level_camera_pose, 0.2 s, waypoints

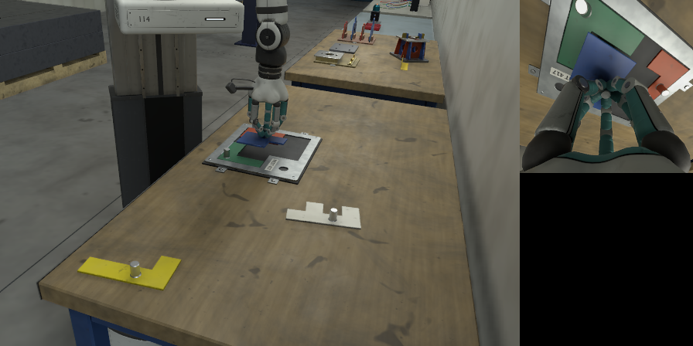R 40 449 1072, -1 100 -1, 69 2 73, 10, tips 0 -14 146, 12 -4 146, 7 10 146, -8 10 146, -13 -4 146. Base. Camera 519, 3 48 88, 100 -6 0
R510612518499600499569502573010t500500500i500500500m500500500r500500500l500500500 B500500500

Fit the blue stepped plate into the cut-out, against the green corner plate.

R510613518499600499569502573027t500528480i464512468m478469468r522469468l535509470
